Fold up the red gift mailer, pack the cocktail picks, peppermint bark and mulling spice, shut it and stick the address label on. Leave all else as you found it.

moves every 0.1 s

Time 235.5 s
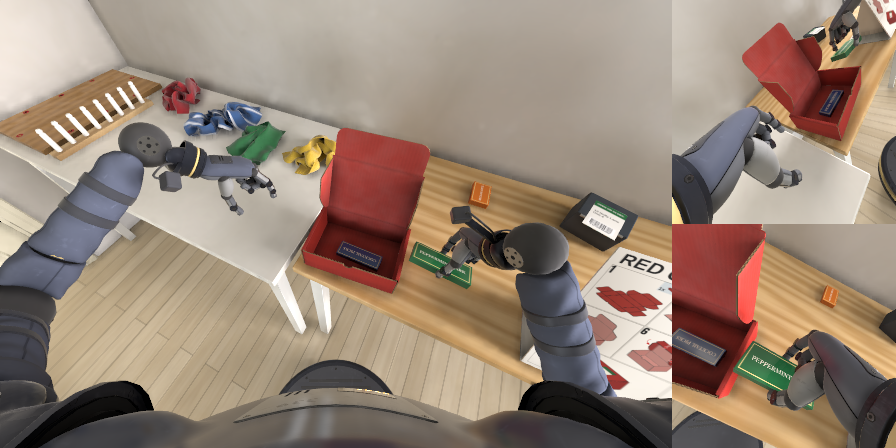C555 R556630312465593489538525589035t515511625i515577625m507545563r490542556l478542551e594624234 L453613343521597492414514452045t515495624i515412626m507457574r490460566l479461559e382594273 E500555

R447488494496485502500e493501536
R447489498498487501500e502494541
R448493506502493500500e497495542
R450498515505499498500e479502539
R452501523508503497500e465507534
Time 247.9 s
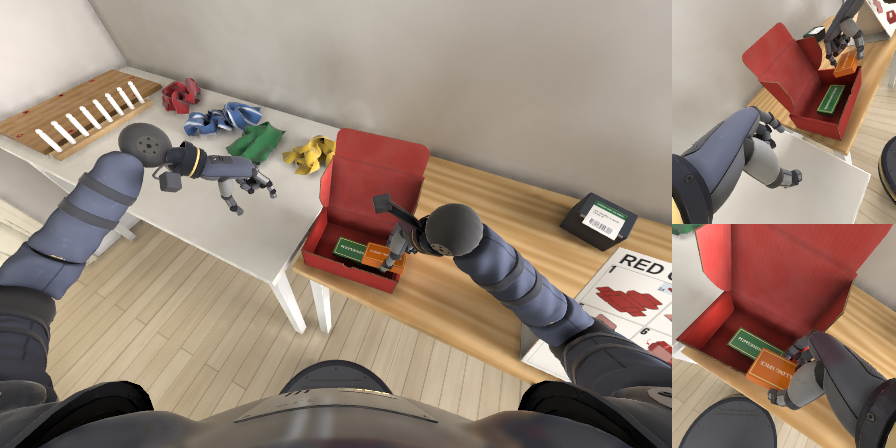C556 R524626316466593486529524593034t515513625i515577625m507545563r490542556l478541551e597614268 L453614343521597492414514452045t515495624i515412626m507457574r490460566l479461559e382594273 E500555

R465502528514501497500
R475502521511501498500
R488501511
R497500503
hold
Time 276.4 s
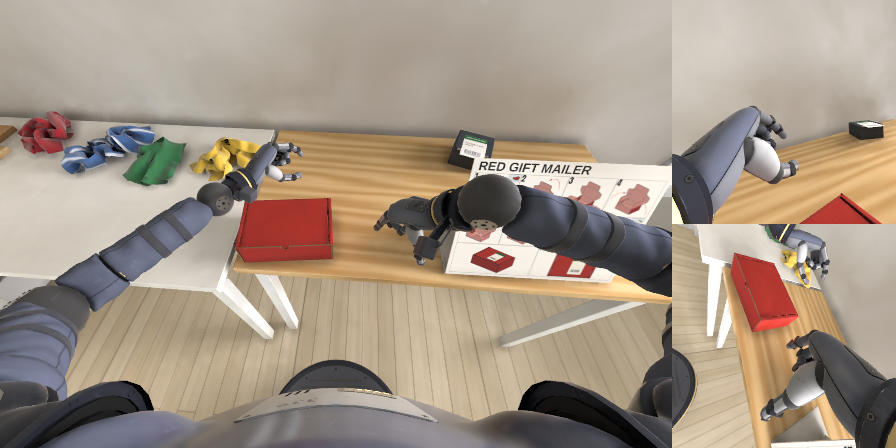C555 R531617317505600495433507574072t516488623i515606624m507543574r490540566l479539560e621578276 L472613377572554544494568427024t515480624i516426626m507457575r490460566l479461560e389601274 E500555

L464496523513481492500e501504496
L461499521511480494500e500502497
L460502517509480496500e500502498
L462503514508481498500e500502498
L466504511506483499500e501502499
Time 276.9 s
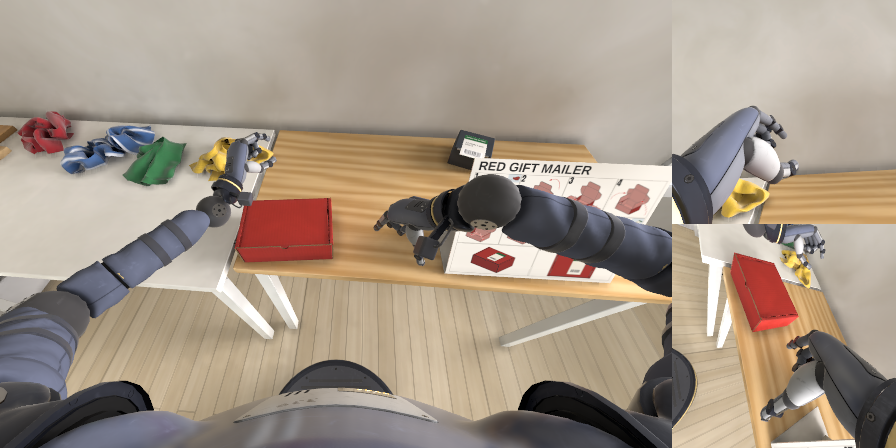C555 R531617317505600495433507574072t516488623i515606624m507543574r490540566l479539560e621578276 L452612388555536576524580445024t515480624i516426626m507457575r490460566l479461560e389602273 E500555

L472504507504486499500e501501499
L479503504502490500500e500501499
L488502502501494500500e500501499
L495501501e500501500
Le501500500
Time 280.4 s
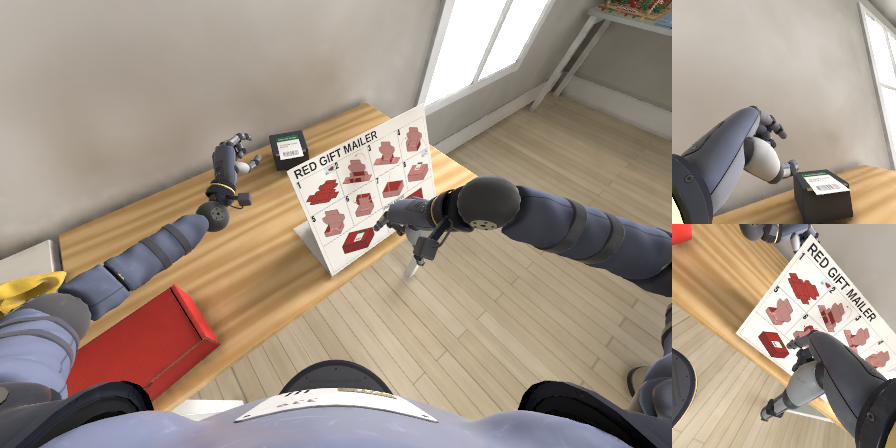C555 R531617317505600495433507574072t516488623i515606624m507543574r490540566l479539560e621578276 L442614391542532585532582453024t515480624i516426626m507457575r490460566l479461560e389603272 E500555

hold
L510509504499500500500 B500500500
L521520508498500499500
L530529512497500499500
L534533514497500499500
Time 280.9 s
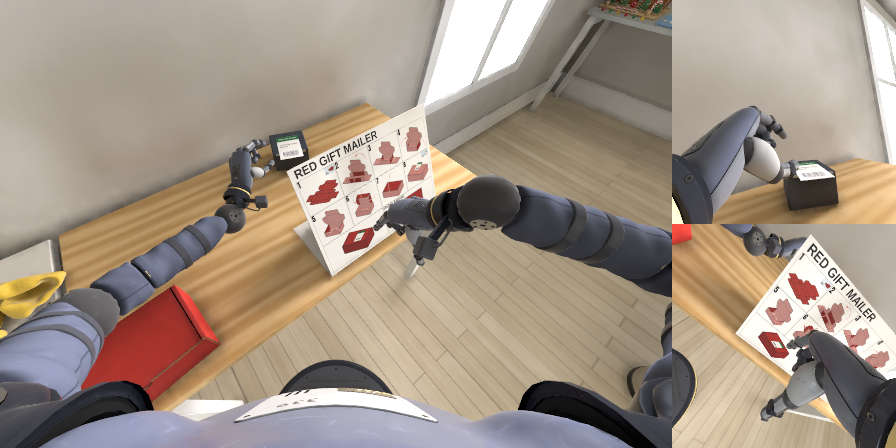C555 R531617317505600495433507574072t516488623i515606624m507543574r490540566l479539560e621578276 L451623394543534584533580450024t515480624i516426626m507457575r490460566l479461560e396607276 E500555

L535535515497501499500
L532534515497500499500
L525529516497500500500
L517523516497500500500
L508513510
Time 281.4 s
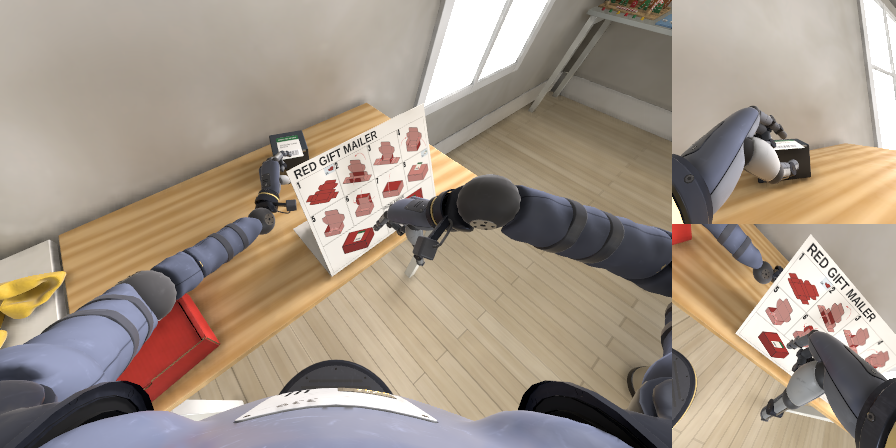C555 R531617317505600495433507574072t516488623i515606624m507543574r490540566l479539560e621578276 L464638402544538581534577446024t515480624i516426626m507457575r490460566l479461560e415611286 E500555

hold
L499500500
hold
hold
L498501508t500496500i500505500
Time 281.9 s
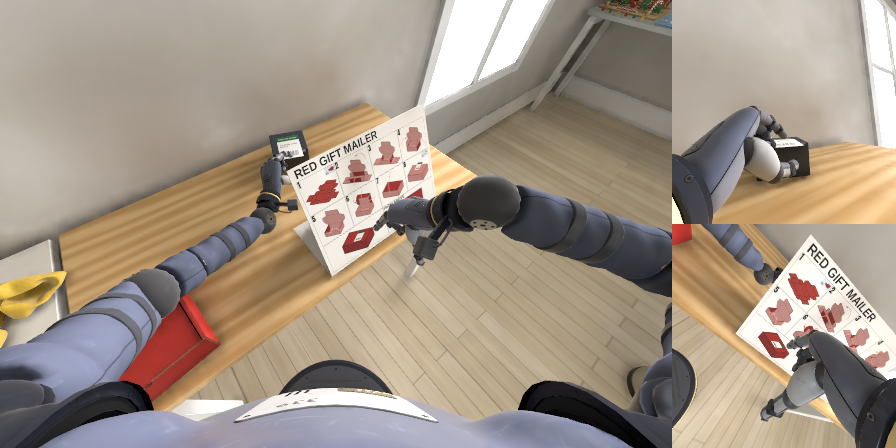C555 R531617317505600495433507574072t516488623i515606624m507543574r490540566l479539560e621578276 L464639403544538581534577446023t515480624i516426626m507457575r490460566l479461560e416611287 E500555

L496502517t500495500
L495502521i500506500
L495503519t500496500i500506500
L497501511t500497500i500506500
Lt500497500i500506500
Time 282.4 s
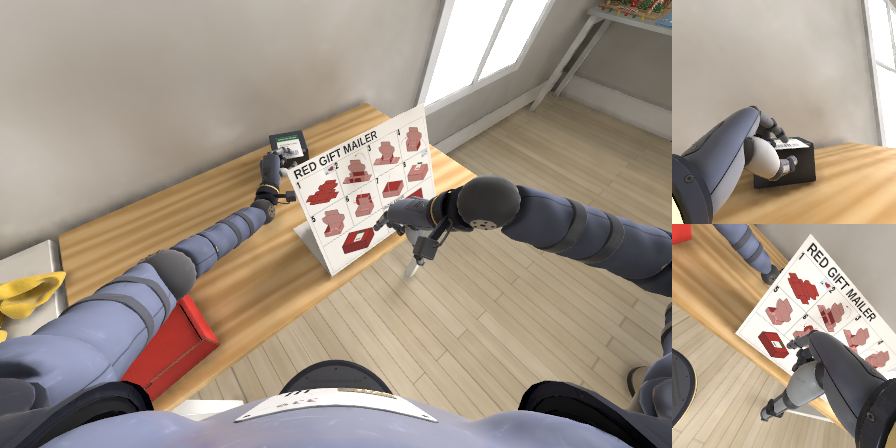C556 R531617317505600495433507574072t516488623i515606624m507543574r490540566l479539560e621578276 L462640411544538581534577446012t515474624i516436626m507457575r490460566l479461560e423607294 E500555

L500500500t500496500i500506500
Li500506500
L500500500t499496500i500506500
Lt500496500i501507500
Lt500496500i501507499
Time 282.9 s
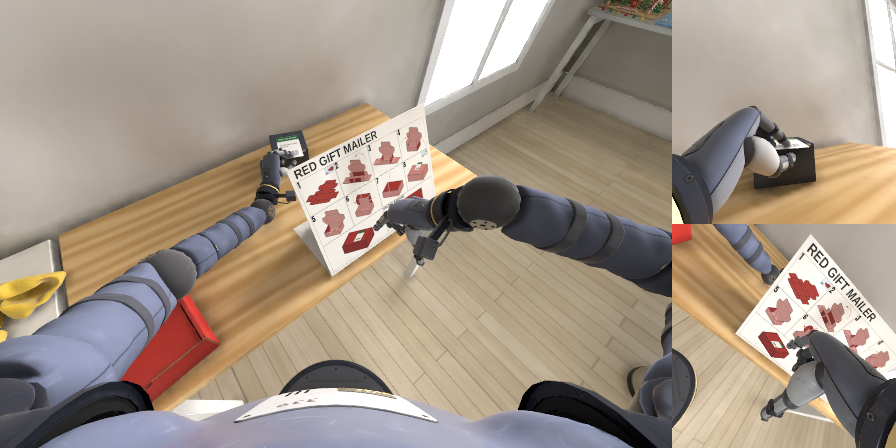C555 R531617317505600495433507574072t516488623i515606624m507543574r490540566l479539560e621578276 L462640411544538581534577446002t515468624i516444627m507457575r490460566l479461560e423607294 E500555

Lt500496500i500502499
Lt500496500
Lt500496500
Lt500495500
Lt499495500i500501500
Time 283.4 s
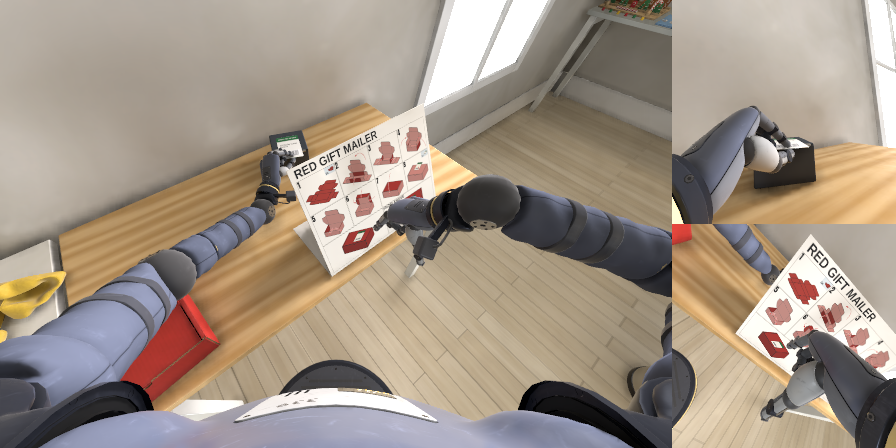C555 R531617317505600495433507574072t516488623i515606624m507543574r490540566l479539560e621578276 L462640411544538581534577446000t515462624i516445626m507457575r490460566l479461560e423607294 E500555

Lt499495500
Lt500497500
Lt500495498i501507498m500500499r500500499l500500499
Lt501490496i502512496m500500497r500500497l501500497
Lt502486494i503516494
Li503514494m500500497r500500497l501499497
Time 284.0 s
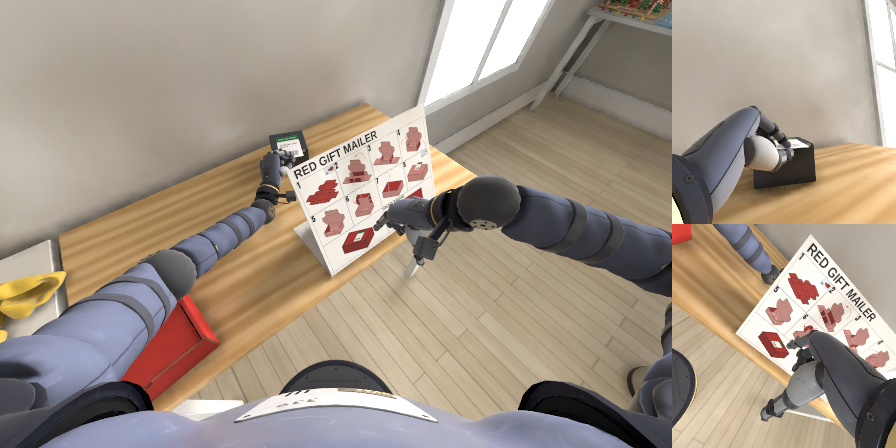C555 R531617317505600495433507574072t516488623i515606624m507543574r490540566l479539560e621578276 L462640411544538581534577446000t515460624i517447626m507457572r490460563l479461557e423607294 E500555

Lt501485494i502514494m500500497r500500497l501500497
L500500499m500500497r500500497l500500498
L501494493t502485495m500500497r500500497l500500498
L502487486500500500500t503486495i502513495m500500497r500500497l500500498e477505486
L502475480502500501500t504487495m500500497l500499498e471505483
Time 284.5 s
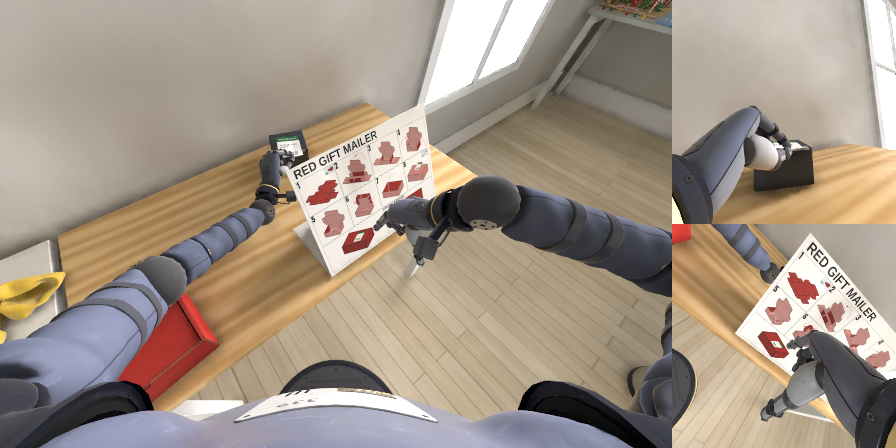C556 R531617317504600495433507574072t516488623i515606624m507543574r490540566l479539560e621578276 L463636407544538582534577446000t513458624i517448625m507457567r491460559l479461553e419608291 E500555

L501465479504500501500t505490496i502510496m500500497r499499498l500499498
L500461480506501501500t504494498i501506498m500500497
L498462479507501501500t504492498i501507498m500499498l500499499
L494469469506501501500t504490497i501508497m500499498r500499499
L491478457504502501500t505489496i502510496m500499499l500499499e465500469
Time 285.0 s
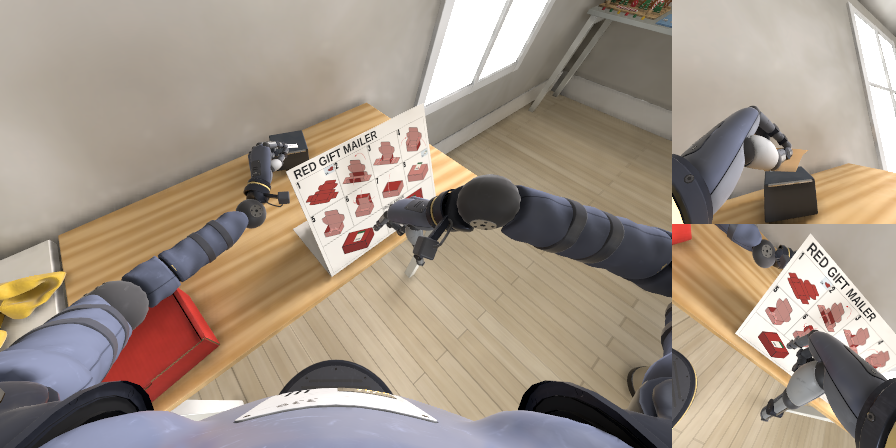C556 R531617317504600495433507574072t516488623i515606624m507543574r490540566l479539560e621578276 L462618394544531584531583453000t514458624i517448625m507456563r490459557l478459552e405610280 E500555

L489485448502503500500t505487495i502511495r500499499e462497465
L489488446501503500500i502512495r500499499e464494464
L489491447501503500500r500498499e467492464
L490492447e468488466
L490492447501503500500
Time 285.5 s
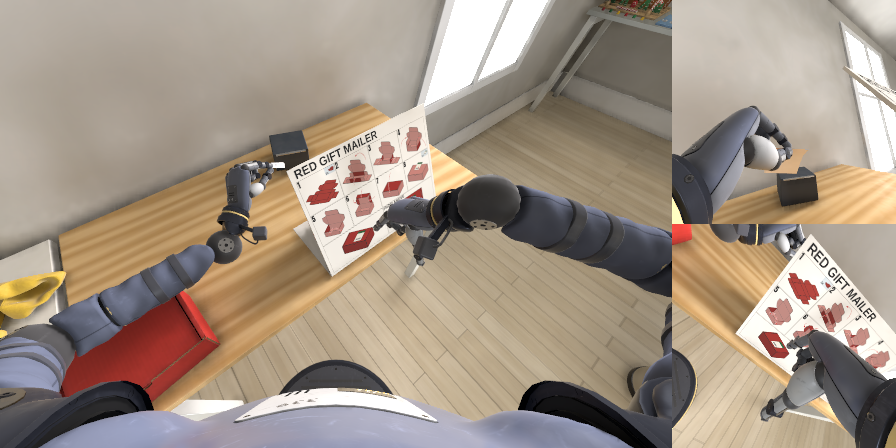C555 R531617317504600495433507574072t516488623i515606624m507543574r490540566l479539560e621578276 L456612366547530583529584453000t514458624i517448625m507455563r490457556l478458551e386606261 E500555

L489492447502503500500
L489491447502503499500
L489492448501503499500
L491493455
L493495465501502500500
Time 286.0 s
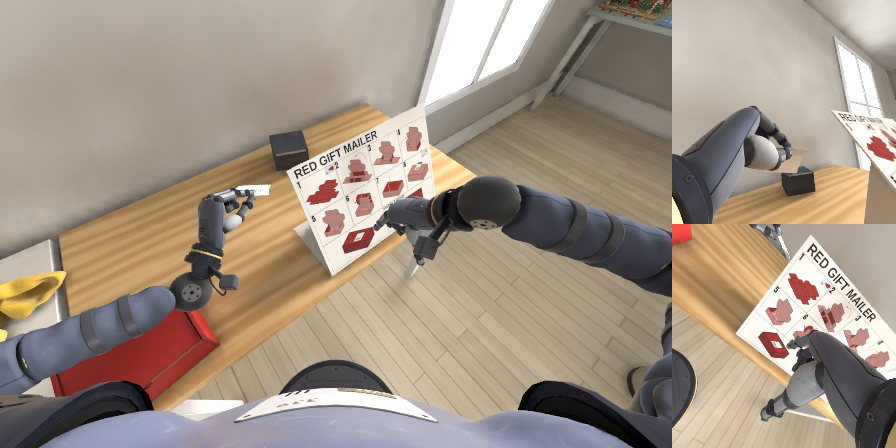C555 R531617317505600495433507574072t516488623i515606624m507543574r490540566l479539560e621578276 L451608340550529582527585454000t514458624i517448625m507455563r490457556l478458551e372594246 E500555

L496497480
Lt506487495
Lt506489496i502509497
Lt506494498i501505498
Lt504495499i500504499r500501501l500500501 B500500501
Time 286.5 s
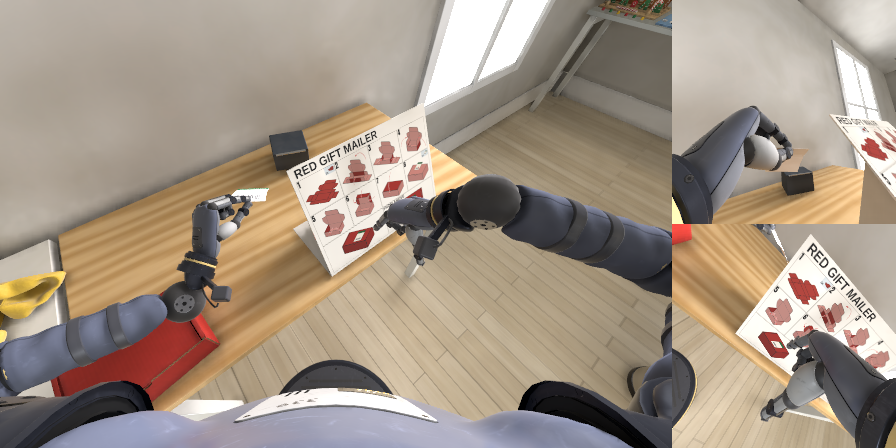C555 R531617317505600495433507574072t516488623i515606624m507543574r490540566l479539560e621578276 L450607337551528581526585454000t515458624i517448625m507455563r490457556l478458551e370591243 E500555

Lm500500501 B498500507
Lr500501501 B494500519
L499500499i501505498m500500502r500500501 B490500534
R498499498 B487499547
B484499558
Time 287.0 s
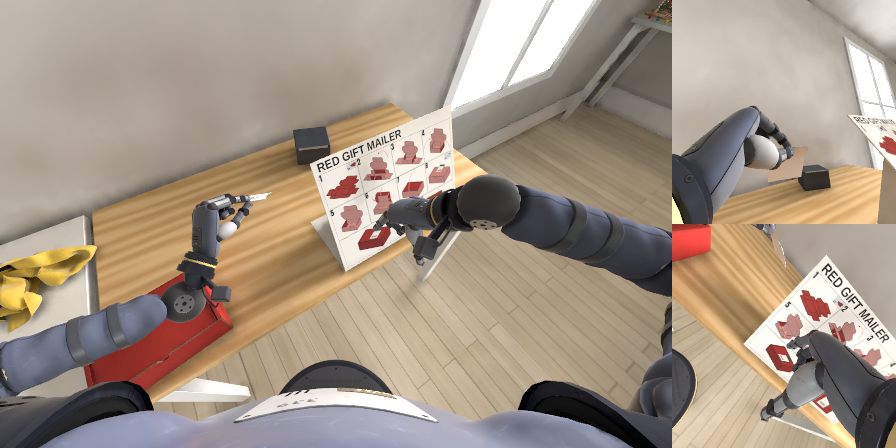C555 R531617317504600495433507574072t516488623i515606624m507543574r490540566l479539560e622578274 L450607336551528581526585454000t516458624i517447625m507455565r490458557l478458552e370591247 E500555

L499500499 B481499566
R500500500 L499500499 B479499571
B478499574
B478499575
B479499573
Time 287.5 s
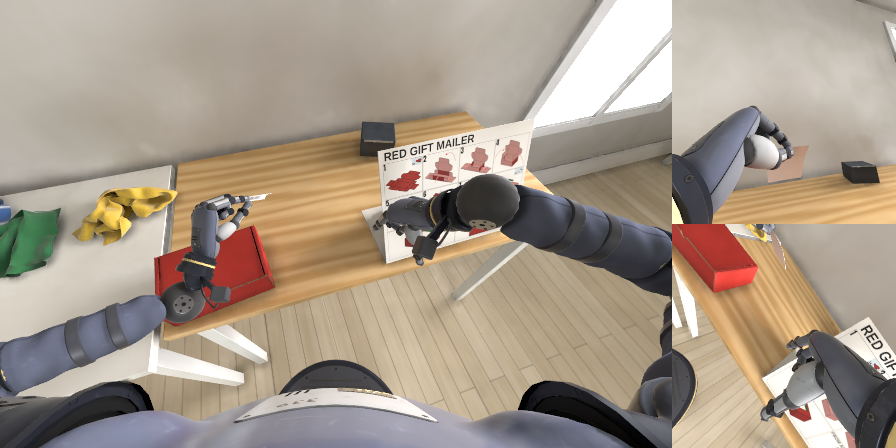C555 R531617317505600495433507574072t516488623i515606624m507543574r490540566l479539560e623578274 L450607336551528581526585454000t516458624i517447625m507455565r490458557l478458552e371590248 E500555

B481499568
B484499559
B486499548
B490499536
L502500501 B494500523
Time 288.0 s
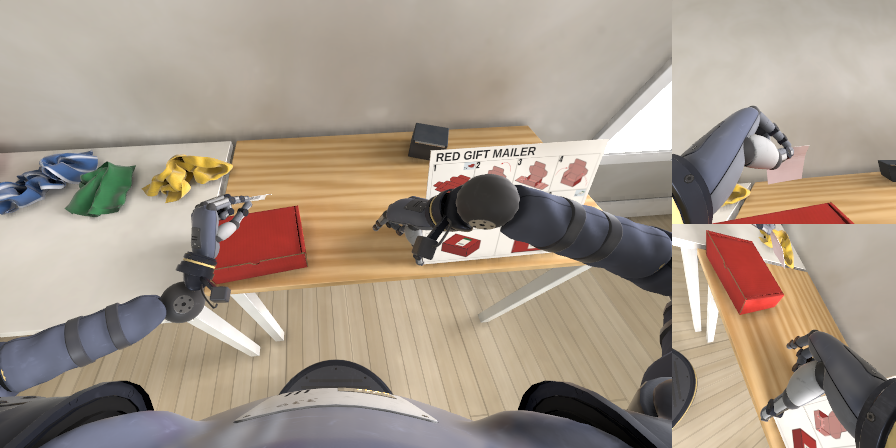C555 R531617317505600495433507574072t516488623i515606624m507543574r490540566l479539560e622578276 L450607337551528581526585454000t516458624i517447625m507455565r490458557l478458552e370591245 E500555

hold
R502501501 L502500502
hold
hold
hold
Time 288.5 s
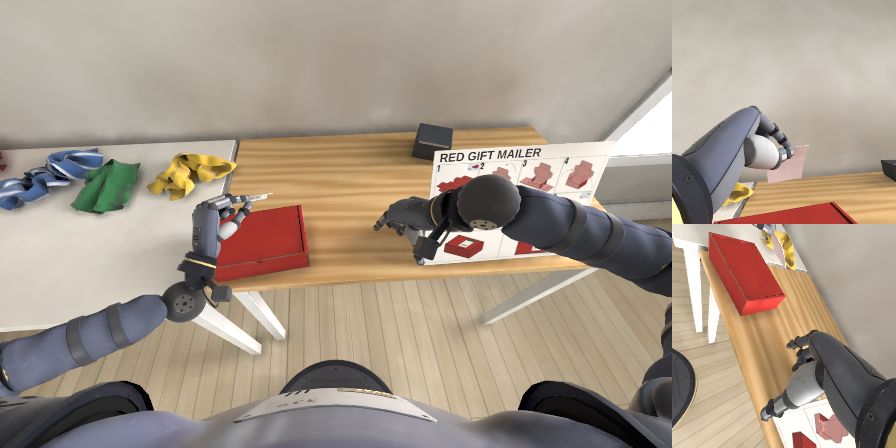C555 R531617317505600495433507574072t516488623i515606624m507543574r490540566l479539560e621578276 L450607337551528581526585454000t516458624i517447625m507455565r490458557l478458552e370591243 E500555

hold
hold
hold
hold
R498500501500499500500
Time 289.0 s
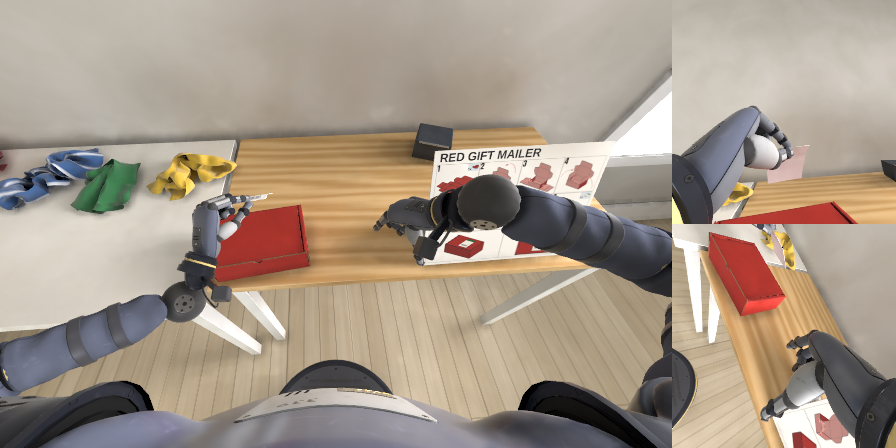C555 R531617317505600495433507574072t516488623i515606624m507543574r490540566l479539560e621578276 L450607337551528581526585454000t516458624i517447625m507455565r490458557l478458552e370591243 E500555

R489500508500494499500 L498505498502499500500
R479500516499489499500 L496510497505498501500
R471500523498486499500 L495514496506497501500
R467500525498484498500 L496515495506497501500
R464501525499484498500 L497514493505498501500
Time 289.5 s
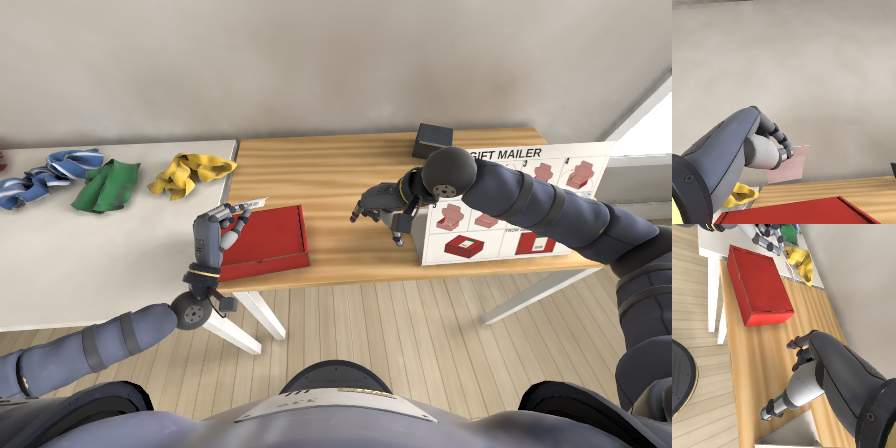C556 R518617327509599494418511557072t516488623i515606624m507543574r490540566l479539560e611581288 L448613334547522585527589463000t516458624i517447625m507455565r490458557l478458552e372595241 E500555

R462501525500484498500 L498513492504498500500
R460502525500485498500 L499512492
R458503527499485498500 L501512492501499500500
R455505528499484498500 L501511491t501495498l501501501
R453506529500484498500 L502511489
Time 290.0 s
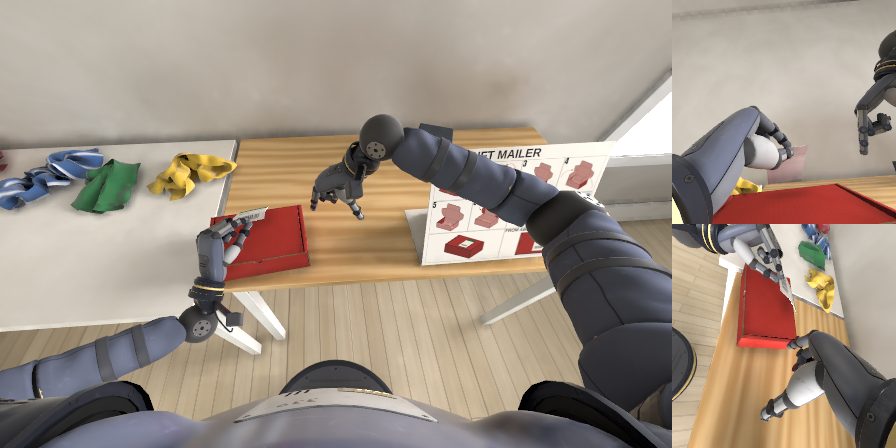C556 R496619341514599495406515530072t516488623i515606624m507543574r490540566l479539560e587581305 L448619330545519587527590466000t516458624i517447625m507455565r490458557l478459552e374598239 E500555

R453507526500486498500 L502511489
R454507521500488499500 L502511490
R459507512500492499500 L502512490
R465508504501496500500e465497506 L502514490
R470508499 L502515491
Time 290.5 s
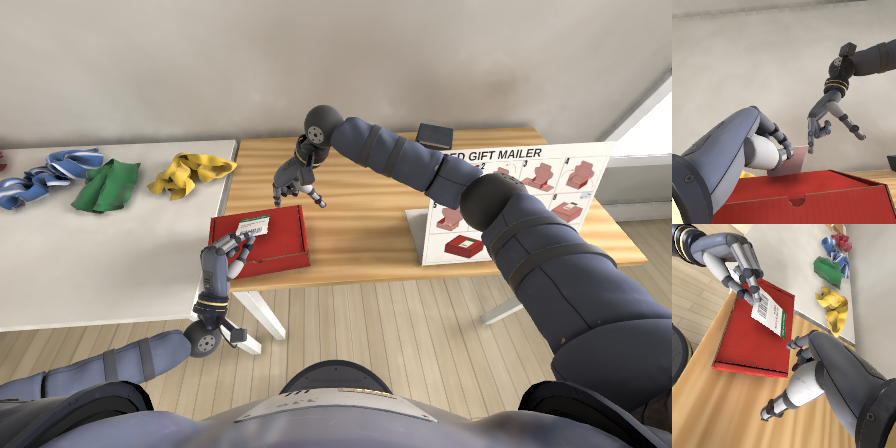C555 R474623349518598497403518515072t516488623i515606624m507543574r490540566l479539560e561579313 L449626325545519587527590466000t516458624i517447625m507455565r490458558l479459553e376600237 E500555

R474507497 L502515493
R476507496 L502515494
R478509496 L501513495
R479511496 L501509497
R481513495e484498500 L501506499
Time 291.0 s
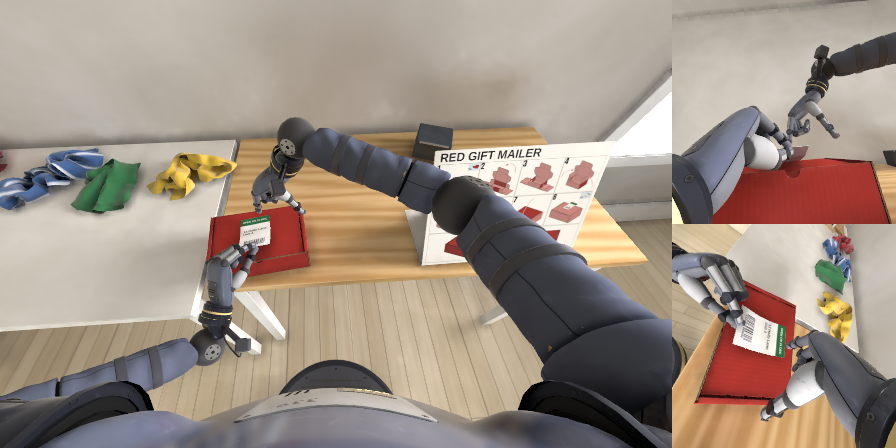C555 R462628347517598497403517515072t516488623i515606624m507543574r490540566l479539560e549580312 L450632322545519587527590466000t516458624i517447625m507455565r490458558l479459553e378604236 E500555

R488515496e491495501 L500503500
R495517499e497496501
R499517500e499498501
R500514500e500500500
R501508500
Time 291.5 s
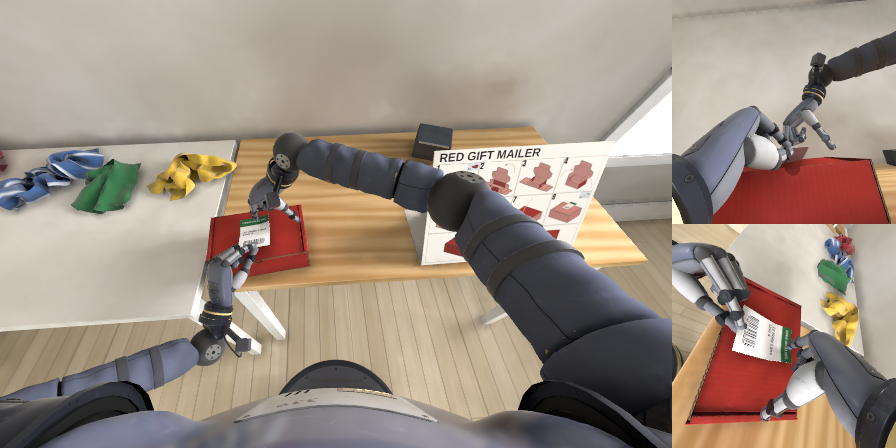C555 R459634347515599498402515515072t516488623i515605624m507543574r490540566l479539560e547579313 L449633323545519587527590466000t515459624i517447625m507455565r490458558l479459553e378604237 E500555

R501505500 Lt502494498i501506498
R501497499 Lt502493497i501508497m500500499l500499499
R502490496 Lt502494498i501506498r500500499
R503488486 Lt502495498
R505491478 Li501505498
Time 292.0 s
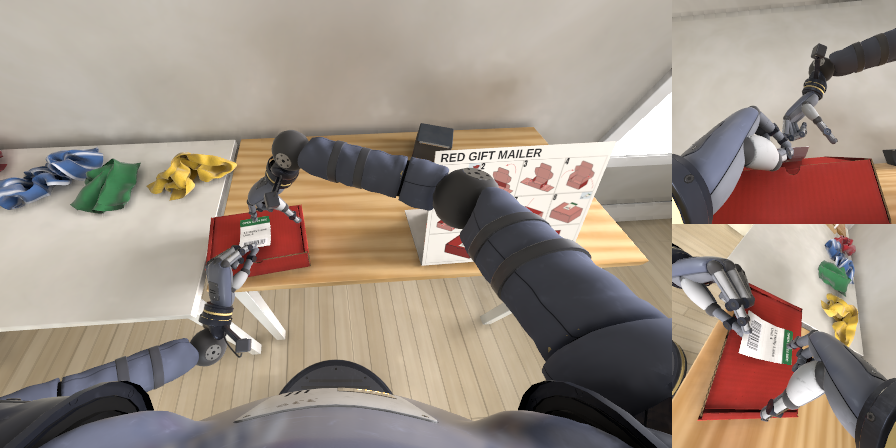C556 R460631342517599498403517515072t516488623i515606624m507543574r490540566l479539560e549577313 L449633322546519587527590466000t516459624i517447625m507455564r490458557l478458552e379604236 E500555

R505499477 Lm500500501r500500501l500500501
R504506481e509502500
R502513489
R501516496
R501512499
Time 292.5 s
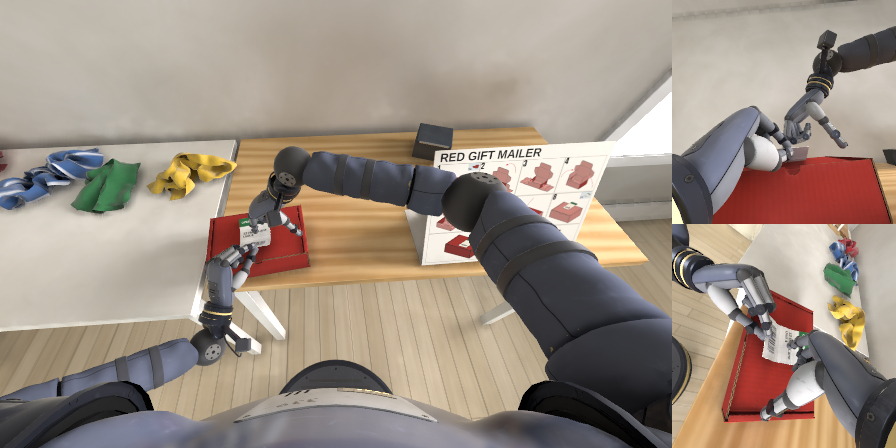C555 R461634336516599498402516515072t516488623i515606623m507543574r490540566l479539560e553579313 L449633323545519587527590466000t515460624i517448625m507455565r490458558l478458553e378604236 E500555

Lt503492498i501506498
R501508500 Lt504490497i501507498m500500499r499500499l501500499
Lt505488496i501507497m500500498
Ri501499501 Lt504491497i501506498r500500499l500500499
L500498499t501497499i500502499m500500501l500500501
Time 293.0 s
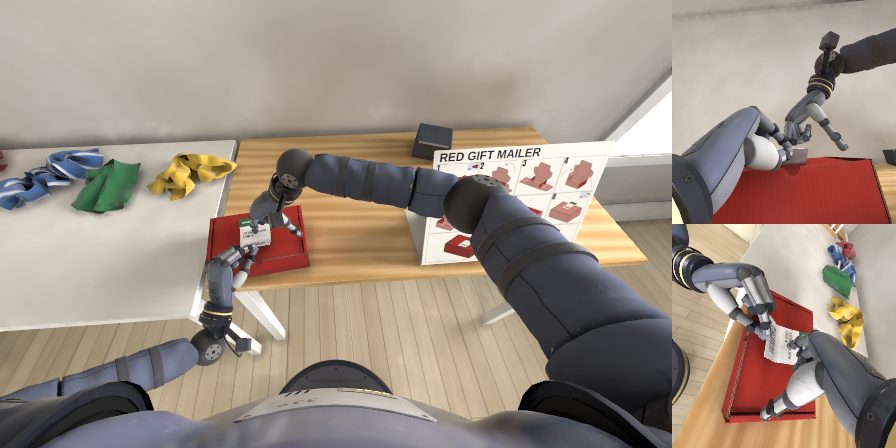C555 R461635336514599498402514515072t516488623i515606623m507543574r490540566l479539560e554580313 L449632322545519587527590466000t514460624i517450624m507455564r490458557l478459552e378604236 E500555

L500497499t500501500i500498501r501500501
Ri501499501 L500497499t500502500i499496501r500500501l500500501
L500497497t501503500i500494501
L501498494t501503500i499494500
L502498491t503504499i499493500m500501503r500502503l501501502
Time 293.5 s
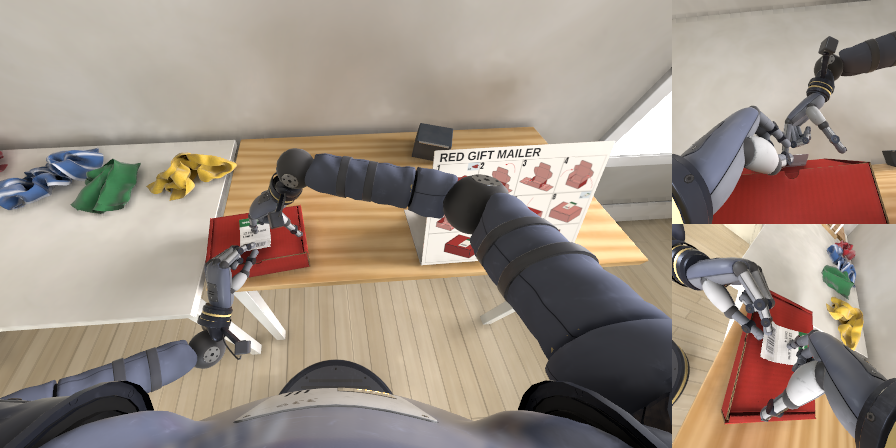C555 R461635336514599498402514515072t516488623i515606624m507543574r490540566l479539560e554580313 L450631321545519587527590466004t510468625i516444625m507455565r490458558l478459553e378603236 E500555

L502497486t505502499m500501504r500501505l501502503
R502505500 L502497482i499496500l500501502
R501498500 L500497481t501500500m500500502r500499503l500500502e495493495
R501491499 L499497481m499500502r500500502l500500502
R502487492i500497501 L496496484m499500502r500500502
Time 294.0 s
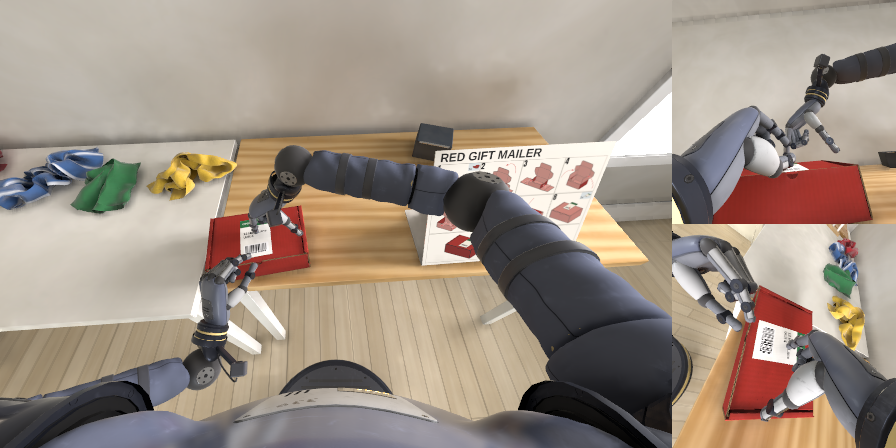C556 R462632335516599498403516515072t516488623i516605624m507543574r490540566l479539560e554579313 L450630311545519587527590466006t515469624i515439625m506456570r490459564l478460557e376600232 E500555

R504487483i499500500 L494494486t500499500m500500502l500500502
R505493477 L490492488m500500502r500501501
R505499477 L487491489m500500502r500501501
R503507484 L482490490m500500502r500501501
R501511491 L479489491l501501501
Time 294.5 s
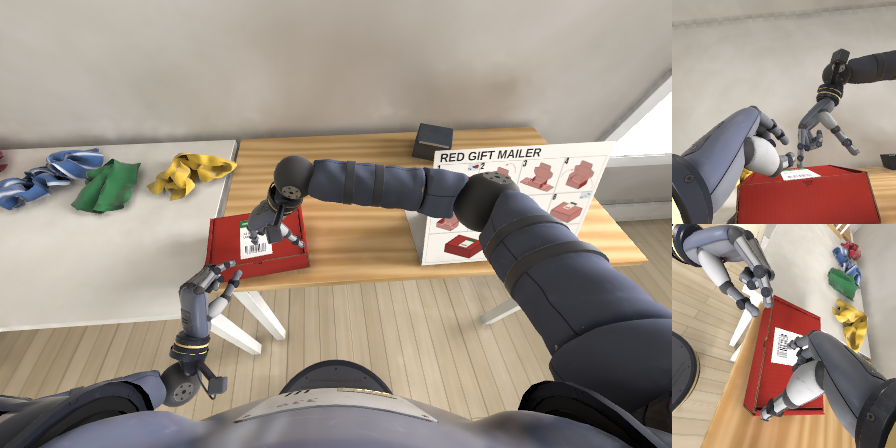C555 R464632325517599498403517515072t515488623i515605624m507543574r490540566l479539560e558579313 L443625305546519587527590466005t515468624i515439625m506456573r490460566l478460559e371593230 E500555

R501514496 L478488493m500500501
R501513498 L479489494
R500509500 L487493496
R501505500 L495498499
R501499500i501501500 L499500501500500500500
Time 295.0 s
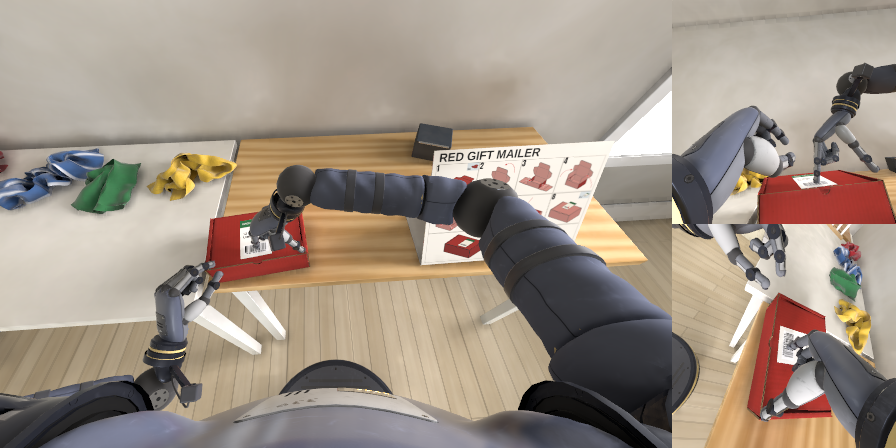C555 R463635325515599498402516515072t515488623i514606624m507543574r490540566l479539560e558582312 L436621303546519587527590466005t515468624i515439625m506456574r490460566l479461559e366583231 E500555

R500492501
R500483501e498487505
R501478500
R508479503
R516482507
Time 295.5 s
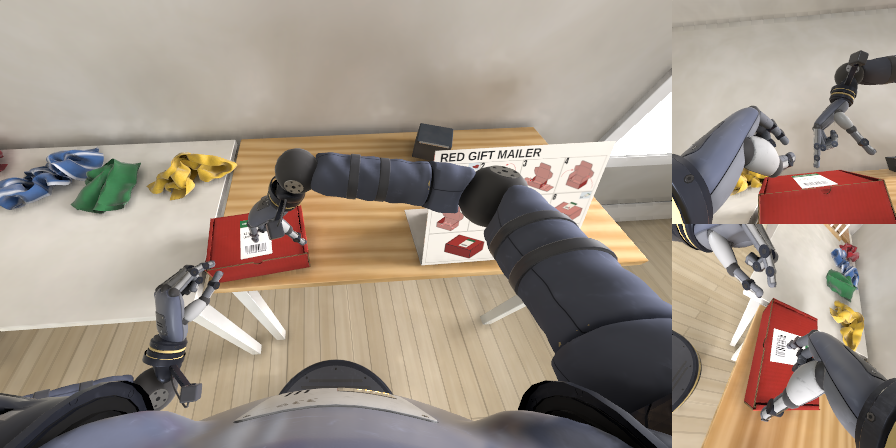C555 R466626326517599498403517515072t515488623i515606624m507543574r490540566l479539560e560577314 L436621303546519587527590466005t515468624i515439625m506456574r490460566l479461559e366583231 E500555

R526484512
R535485516
R543486520
R547488521
R545491520 L500500500
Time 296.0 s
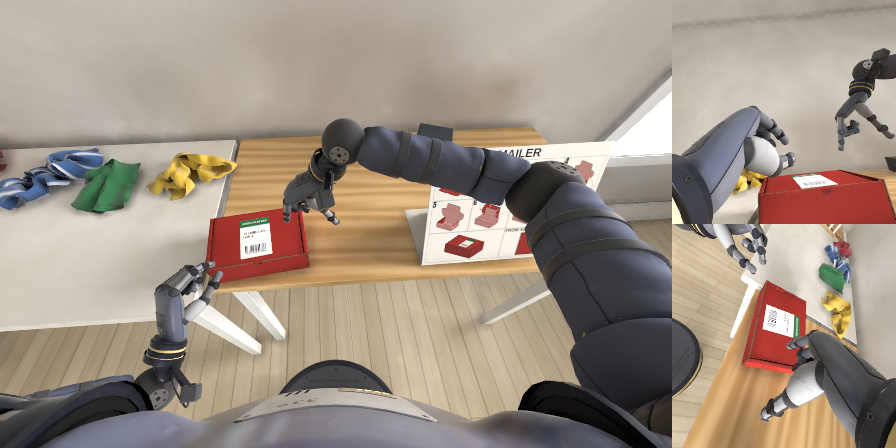C555 R486619335517599498403517516072t515488623i515606624m507543574r490540566l479539560e576573312 L436621303546519587527590466005t515468624i515439625m506456574r490460566l479461559e366583231 E500555

R538493517
R522496510e516493496
Re506495499
hold
hold
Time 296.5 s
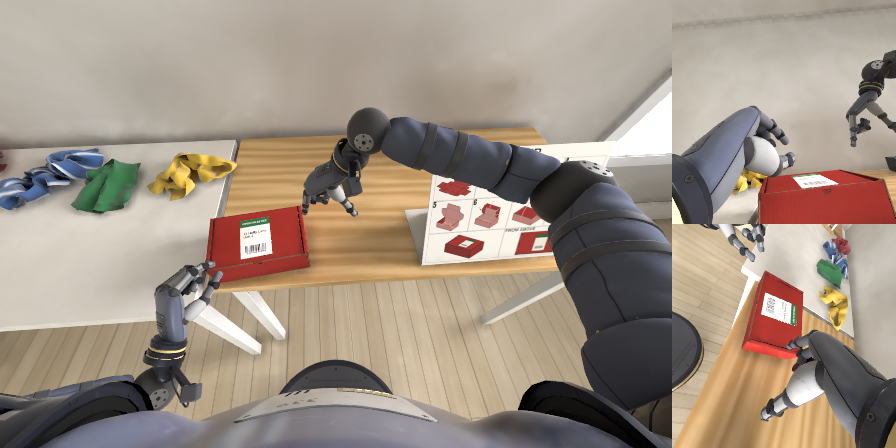C555 R494618338517599498403517515072t515488623i515606624m507543574r490540566l479539560e584571310 L436621303546519587527590466005t515468624i515439625m506456574r490460566l479461559e366583231 E500555

hold
hold
hold
hold
hold
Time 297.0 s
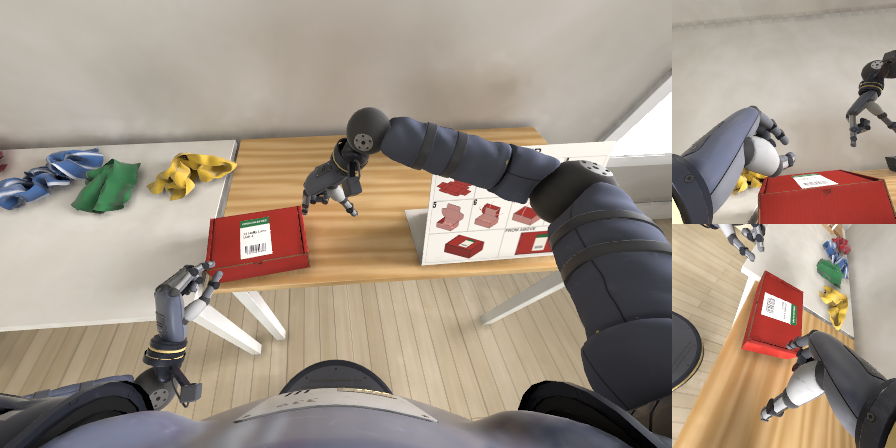C555 R494618338517599498403517515072t515488623i515606624m507543574r490540566l479539560e584571310 L436621303546519587527590466005t515468624i515439625m506456574r490460566l479461559e366583231 E500555

hold
hold
hold
hold
hold
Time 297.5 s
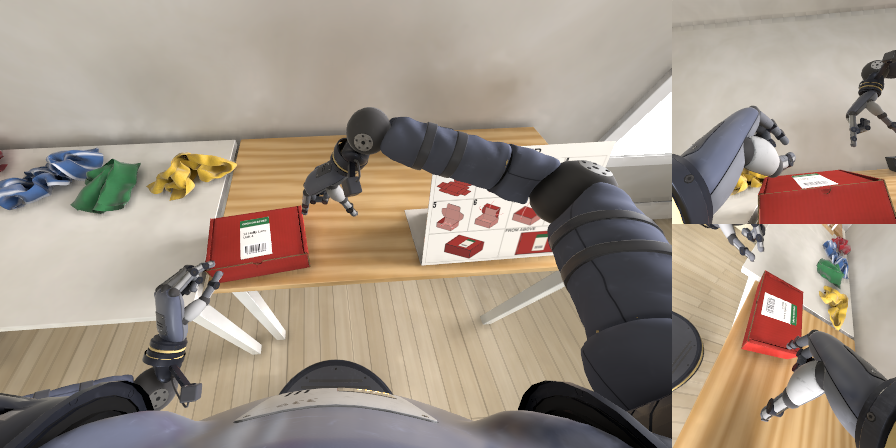C555 R494618338517599498403517515072t515488623i515606624m507543574r490540566l479539560e584571310 L436621303546519587527590466005t515468624i515439625m506456574r490460566l479461559e366583231 E500555

done
